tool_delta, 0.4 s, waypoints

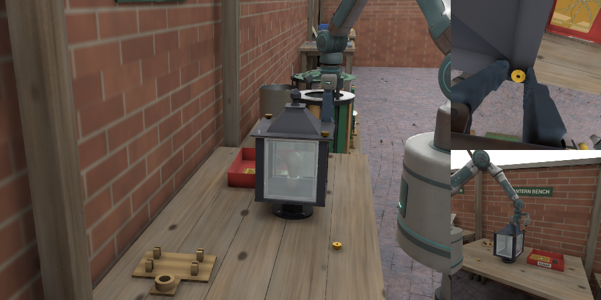R 339 380 1633, 0 100 0, 28 0 96, 32. Base. Camera 684, 0 29 96, 100 1 0

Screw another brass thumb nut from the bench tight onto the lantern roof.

R513493500500500387500 B500500500
